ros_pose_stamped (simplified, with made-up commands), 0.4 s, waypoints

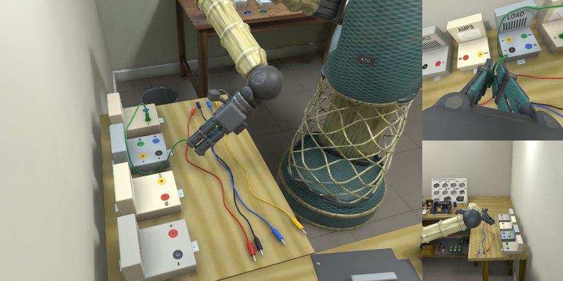R 871 -215 107, 59 -45 -67, -79 -50 -36, 11. Base. Camera 1343 184 688, -59 -44 -68, -60 80 0
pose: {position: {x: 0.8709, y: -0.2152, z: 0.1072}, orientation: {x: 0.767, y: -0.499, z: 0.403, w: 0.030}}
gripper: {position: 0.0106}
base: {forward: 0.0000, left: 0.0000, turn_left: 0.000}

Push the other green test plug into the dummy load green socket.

pose: {position: {x: 0.8379, y: -0.2999, z: 0.1229}, orientation: {x: 0.729, y: -0.336, z: 0.580, w: 0.137}}
gripper: {position: 0.0059}
base: {forward: -0.0001, left: 0.0000, turn_left: 0.000}
